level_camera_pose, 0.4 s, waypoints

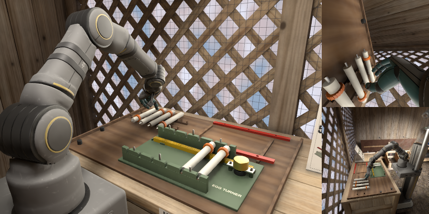R -49 342 963, 35 82 45, -79 0 61, 31, tips 13 17 104, 18 61 105, 4 61 105. Base. Camera 1300, -1 34 94, 100 4 0
R488585491535582545421500561031t500500500i500500500m500500500 B500500500

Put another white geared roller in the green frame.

R478591512535582545421500561031
